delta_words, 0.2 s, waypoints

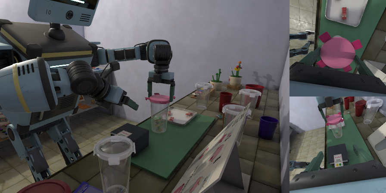R -71 222 633, 45 58 68, 83 0 -56, 94. L 79 263 855, 1 100 -1, 83 -1 -55, 104. Base. Camera 450, 1 29 96, 100 -2 0

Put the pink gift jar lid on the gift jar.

R right 0 L right 0 cw 1 open 6 B500500500
